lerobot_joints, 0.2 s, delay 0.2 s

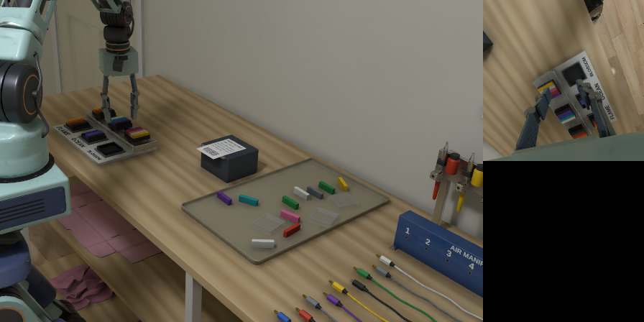R joints -48 44 -6 89 5 46 -40, 429 385 886, 1 0 -100, -98 18 -1, 60. Torso joints 368. Base. Camera -224 -1047 1533, 54 71 -45, 81 -58 6
{"j1.pos": -48.1, "j2.pos": 43.8, "j3.pos": -5.9, "j4.pos": 89.5, "j5.pos": 5.4, "j6.pos": 46.5, "j7.pos": -39.6, "grip.pos": 44, "t1.pos": 368.3, "forward.pos": 0.0, "left.pos": 0.0, "turn_left.pos": 0.0}

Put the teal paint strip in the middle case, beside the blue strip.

{"j1.pos": -40.3, "j2.pos": 40.2, "j3.pos": -8.9, "j4.pos": 97.0, "j5.pos": 8.2, "j6.pos": 43.1, "j7.pos": -40.6, "grip.pos": 44, "t1.pos": 367.9, "forward.pos": 0.0, "left.pos": 0.0, "turn_left.pos": 0.0}
